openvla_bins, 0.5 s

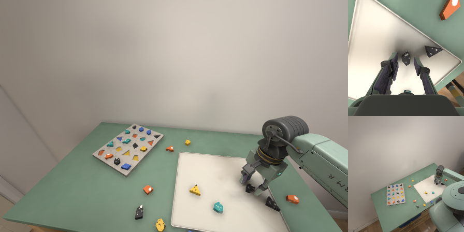R 280 244 455, 0 84 54, 40 49 -77, 39. Base. Camera 492, 0 -84 -54

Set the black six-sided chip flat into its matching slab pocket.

128 121 124 128 128 128 83 128 128 128
